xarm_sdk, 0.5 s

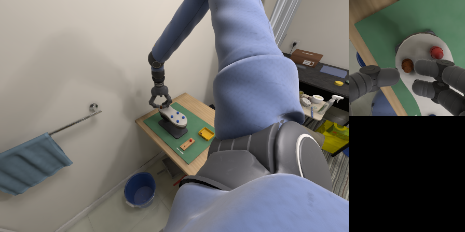R 686 -607 175, 0 0 -100, -58 -81 0, 16, tips 0 -21 159, 15 18 160, -15 18 160. Base. Head -50 44. Camera 110 -72 847, 46 -55 -70, -76 -65 0
arm.set_servo_cartesian([685.7, -607.1, 174.9, 179.8, -0.2, -35.5])
arm.set_gripper_position(91)
arm.move_thumb(0.0, -20.6, 158.6)
arm.move_index(15.2, 18.3, 160.3)
arm.move_middle(-15.2, 18.2, 159.7)
base.move(0.0, 0.0, 0.0)
head.move(-49.7, 43.9)

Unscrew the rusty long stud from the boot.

arm.set_servo_cartesian([692.8, -604.2, 174.8, 179.8, -0.1, -94.1])
arm.set_gripper_position(93)
arm.move_thumb(0.0, -20.5, 158.6)
arm.move_index(15.2, 18.7, 160.4)
arm.move_middle(-15.2, 18.4, 159.9)
